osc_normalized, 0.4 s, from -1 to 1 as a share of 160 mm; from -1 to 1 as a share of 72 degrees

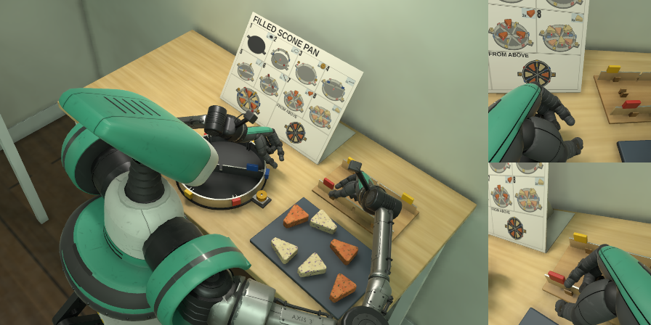R 546 -79 943, -30 61 -74, 93 34 -10, 9, tips 16 29 125, 15 64 126, 6 43 74, -10 40 66, -21 39 60. L 482 94 942, 17 -65 -74, -93 -35 10, 9, tips 15 -30 124, 15 -64 125, 7 -43 74, -10 -40 66, -22 -39 59. Base. Camera -158 -627 2002, 39 54 -75, 82 -58 1

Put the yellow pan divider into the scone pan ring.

[0.000, 0.000, 0.000, 0.000, 0.000, 0.000, 0.81, 0.000, 0.000, 0.000, 0.000, 0.000, 0.000, 0.000, 0.000, 0.000, 0.000, 0.000, 0.000, 0.000, 0.000, 0.000, 0.000, 0.000, 0.000, 0.000, 0.000, 0.000, 0.80, 0.000, 0.000, 0.000, 0.000, 0.000, 0.000, 0.000, 0.000, 0.000, 0.000, 0.000, 0.000, 0.000, 0.000, 0.000, 0.125, -0.007, -0.070]
